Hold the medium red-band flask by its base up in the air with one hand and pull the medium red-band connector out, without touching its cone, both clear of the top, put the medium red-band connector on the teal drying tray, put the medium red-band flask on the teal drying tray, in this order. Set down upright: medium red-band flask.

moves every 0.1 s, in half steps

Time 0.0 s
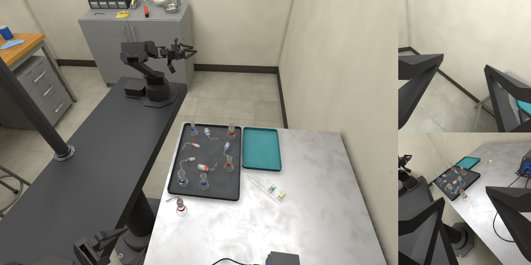C548 R449652300551547572576514436066 L482653535594518527529492405066

R502492500500500498500 L500494502502500498500
R504496501499496496500 L508496499498506498500
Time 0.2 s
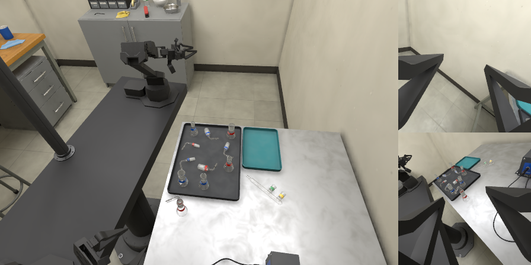C548 R449652300551547572576514436066 L482653535594518527529492405066

R507500503495488493500 L519498493492514501491
R512510510488474484500 L543498478484532502500
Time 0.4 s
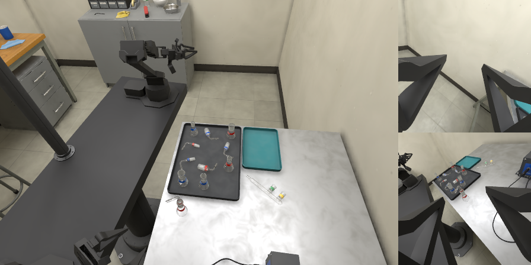C548 R449653300550548572578512438066 L484654534595519523525489404057

R516518516478460473500 L567496458481554507491
R520524525470442460500 L590496435479572511500
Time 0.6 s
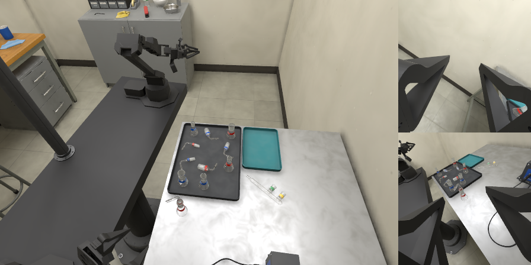C548 R450655301546549574585502447066 L489654530597522508512484402048

R523530531467428450500 L609496414482586515494
R525534533465418440500 L612494395488590516500
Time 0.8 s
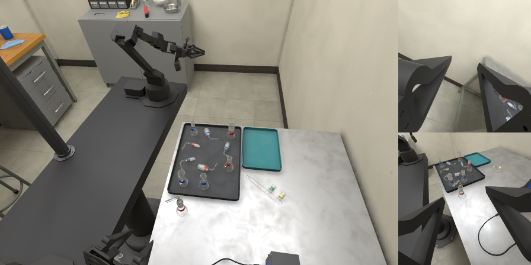C548 R451657303540550577591489460066 L495654525597525491496480402042

R525538533469412436500 L609496384496586515500
R525540533472410431500 L589496370504580512500
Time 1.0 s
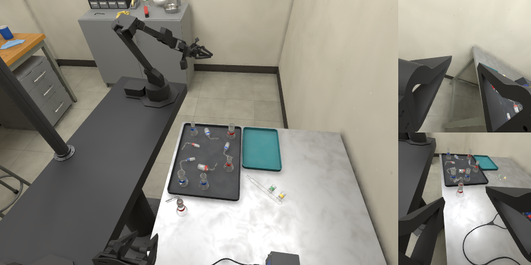C548 R453661306527552581593466491066 L505654514588529463469477408042

R525542535478410428500 L567498357507576509500
R527542537483408426500 L543500344511574507500
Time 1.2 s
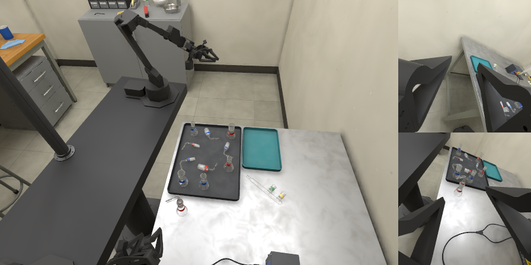C548 R455664308517553583584448516066 L510654503578532447452477415042

R529542536487408425500 L525500333513574504497
R530542538493408422500 L509498321515574504497
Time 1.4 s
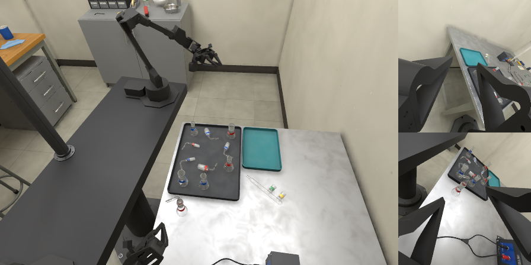C548 R457668311507554584565434537066 L511655491566535434437479426039

R530542538497408422500 L500494312516574502500
R529540536503408419500 L495492307516574500500
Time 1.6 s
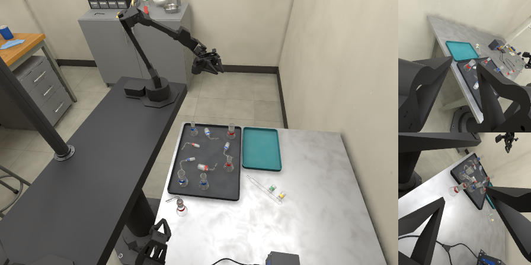C548 R459672313498554584538423551066 L511655476551539424424481439039

R531540534507408418500 L493490309516572498500
R531540532512408417500 L493492321514566496500
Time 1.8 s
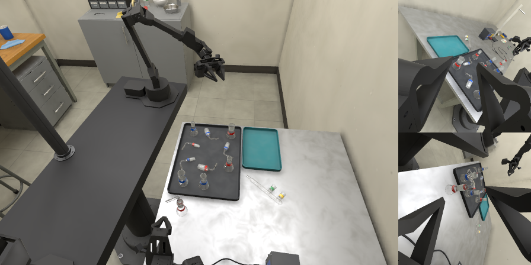C548 R460674315491554584514418555066 L510655465540542418415482450039

R533540530516410417500 L493494339512556496500
R533538532520410416500 L496494371509544495500
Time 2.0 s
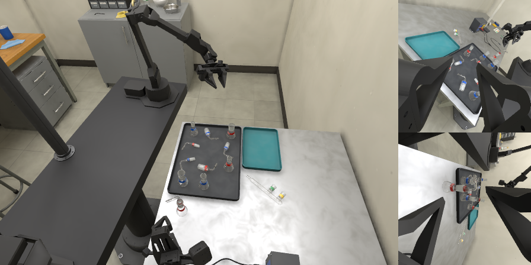C548 R462678317482554582482416551066 L509655453526544414408484464039

R533538532524410416500 L499494405507532495500
R533536534528408415500 L502492441
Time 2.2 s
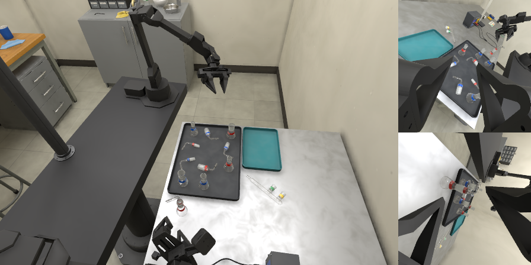C548 R465682320473554580445423534066 L509655443516547413404486474039

R533538534532408415500 L503490467501510496500
R535538535535410416500
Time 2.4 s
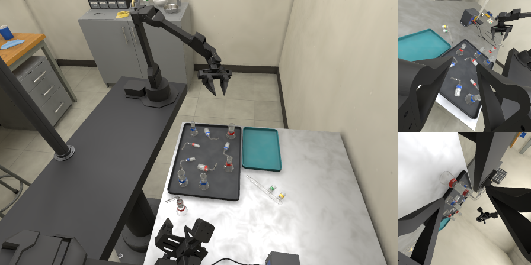C548 R467685321468554577428433517066 L508655441514547413404486476039

R537540535539410418500
R535538533537414422500
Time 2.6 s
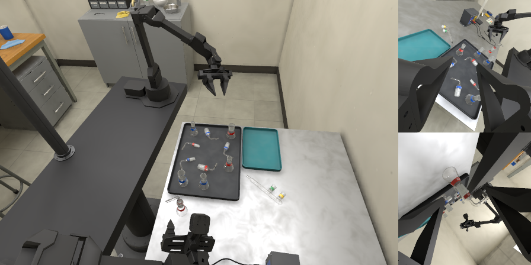C548 R470689324460555573411456484066 L508655440514547413404486477039

R531534532537422430500
R524526527530436443500
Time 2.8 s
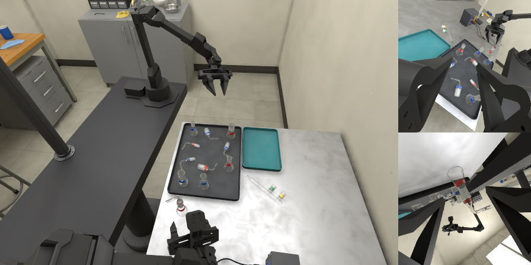C548 R472693327455556570411476462066 L508655440514547413404486477039

R519516520522454458500
R512506512514470474500
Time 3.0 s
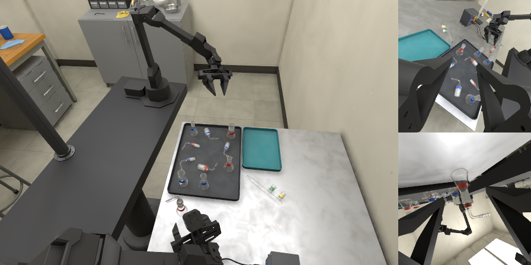C548 R473695328453557567414488450066 L508655440514547413404486477039

R509498509
hold
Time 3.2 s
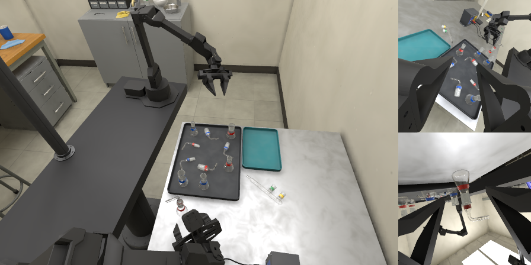C548 R474696328452557566416491447066 L508655440514547413404486477039

hold
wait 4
R502494512
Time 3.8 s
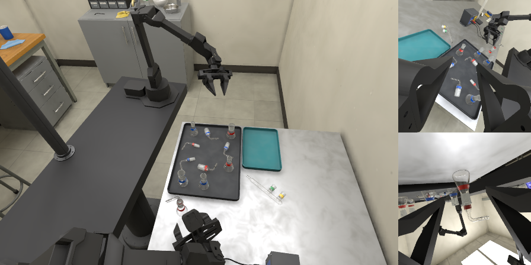C548 R474696328452557566416491446066 L508655440514547413404486477039

R497500523501500496497
R487510538499500496500
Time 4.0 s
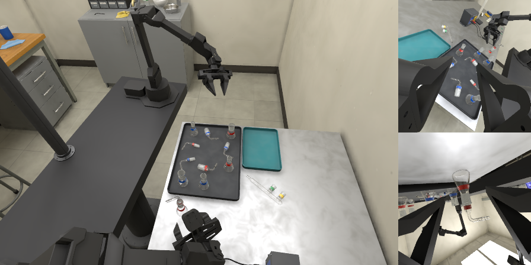C548 R474696329452557566416491446065 L508655440514547413404486477039

R479522551497500496497
R474526556497500496500
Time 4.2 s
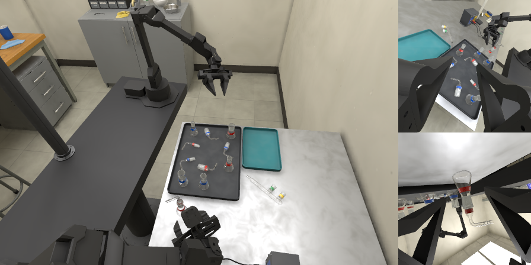C548 R473697331452558566416491447062 L508655440514547413404486477039

R473526554497500496500
R476522548
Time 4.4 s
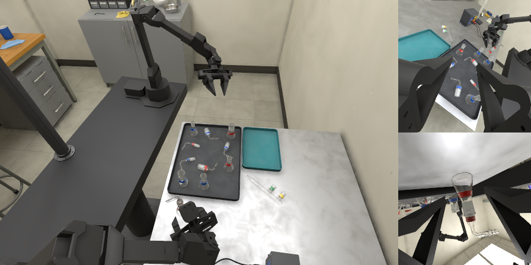C548 R470701336452559565416491446062 L508655440514547413404486477039

R482518541
R485516534
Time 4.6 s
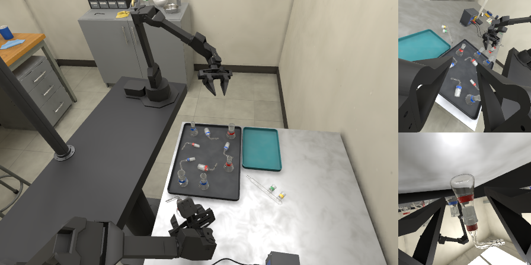C548 R468702339453560565416491447062 L508655440514547413404486477039

R488512528502498498500
R491508520
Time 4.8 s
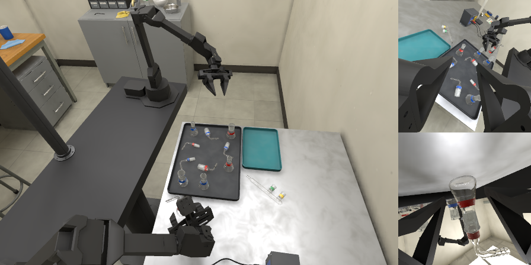C548 R468704341453560565416491447062 L509655440514547413404486477039

hold
hold
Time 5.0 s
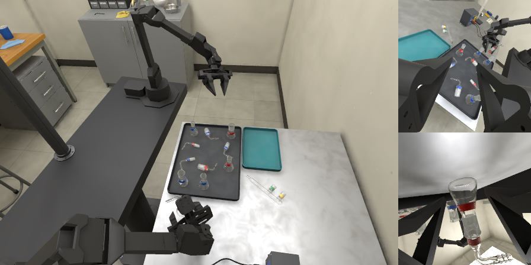C548 R467705342452560564416492446062 L509655440514547413404486477039

hold
R501494506
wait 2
R502490514502500498500
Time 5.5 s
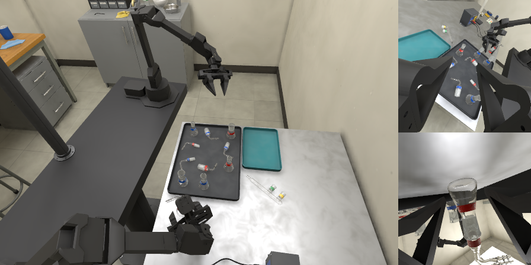C548 R467705342452560564417492446062 L509655440514547413404486477039

R505486520503498495460
R505484520503498495460
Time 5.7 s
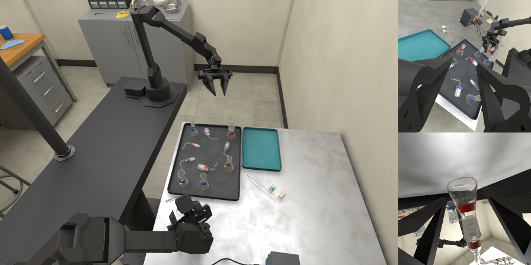C548 R466705343452560564417492445060 L509655440514547413404486477039

R506484515503498495460 L506492497
R508486511503500495465
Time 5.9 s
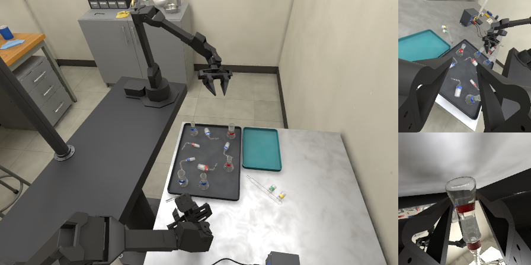C548 R466705343452560564417492445035 L509655440514547413404486477039

R507482509
R511460508503500493500
R513434508503500492500
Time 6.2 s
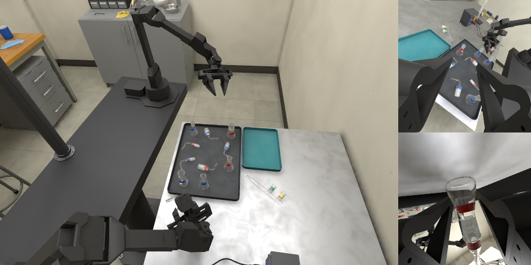C548 R466705344452560564417492445035 L509655440514547413404486477039

R515408508
R519386507502500488500
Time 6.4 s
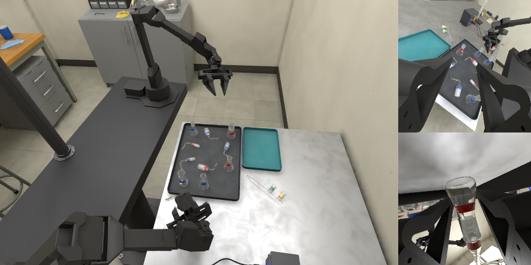C548 R466703343451560563417490445035 L509655440514547413404486477039

R519382507504500485500
R515396508
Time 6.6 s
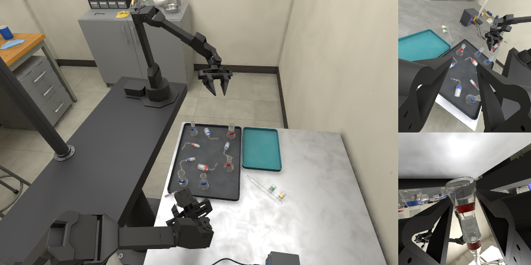C548 R467696344452561563417491445035 L509655440514547413404486477039

R513418508
hold
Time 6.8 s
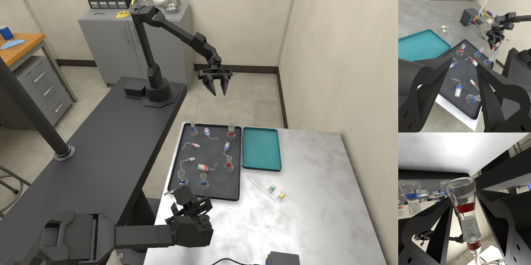C548 R467693344452561564417492446035 L509655440514547413404486477039

hold
hold
R512442516504504487500
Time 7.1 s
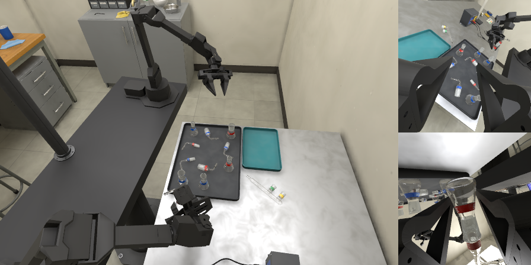C548 R467693344452561564417492445035 L509655440514547413404486477039

R514428526504512483500 L503492495
R515402546505522477500 L498494484500504498500
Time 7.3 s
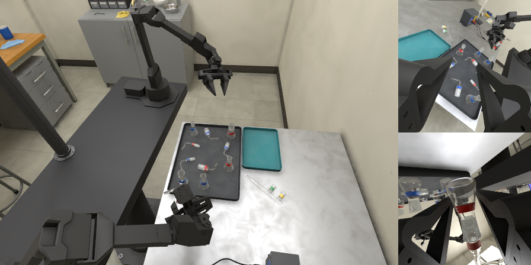C548 R467692344453561564416492446035 L509655440514547413404486477039

R513378563508530473500 L490496469501510496500
R511362575510534470500 L473496441505522493500
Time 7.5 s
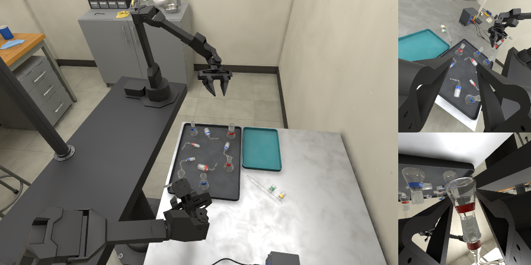C548 R468688347459563566413494451035 L508655440513547413403486478039

R510356581512536470500 L457496413509534491500
R509366590514538472500 L434494380510548486500
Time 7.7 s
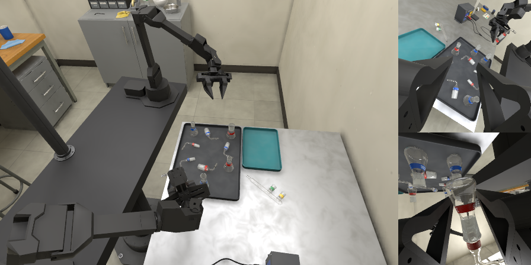C548 R469679354472564571408502462035 L505656434507549413402488486039

R510386596515542478500 L417492356510556482500
R508434602513546490500 L405492342509562480500
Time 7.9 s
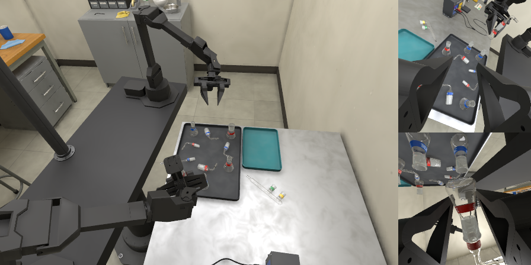C548 R470673360483564575404507472035 L499656424496552415400492499039

R509480606510548501500 L400492338507562479500
R510506614509550507500 L407492346505556479500
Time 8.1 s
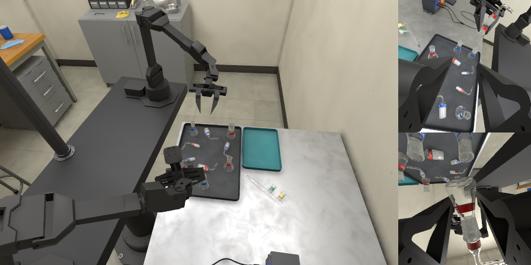C548 R471672368492563578401507485035 L491656412485555418401496516039

R512516615509550509500 L420490362501546480500
R510524600508542511500 L438490392499534482500
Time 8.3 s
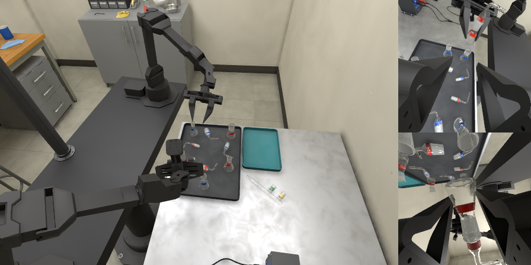C548 R472673376502561579400505498035 L485656401476557421404501529039

R507520576505532509500 L456488421498524486500
R507504550505520503500 L475488451
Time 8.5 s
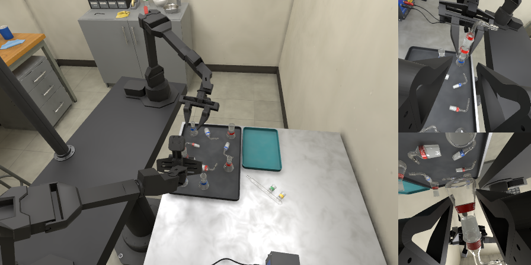C548 R472677383507561579400501508035 L480656394472558423407504537039

hold
R506484515
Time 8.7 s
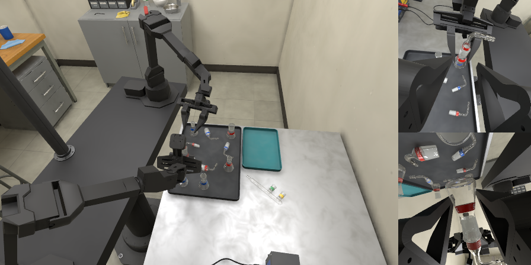C548 R472678385510561579401500512035 L479656392471558424408505539039

hold
hold
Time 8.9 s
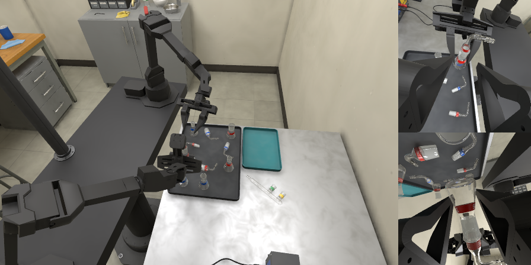C548 R472678385510561579401500512035 L479656392471559424408505540039

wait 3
L499492482495500497500
L494500469492500497500
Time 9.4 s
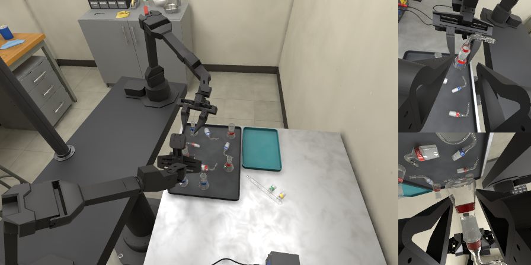C548 R472678385510561579401500513035 L478657391471559424408506539039

L487506451490500497500
L482510442488500498500
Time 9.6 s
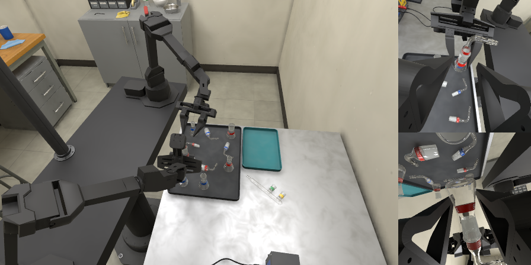C548 R472678385510561579401500513035 L477658388471557423408507540039

L482508442
L484502448
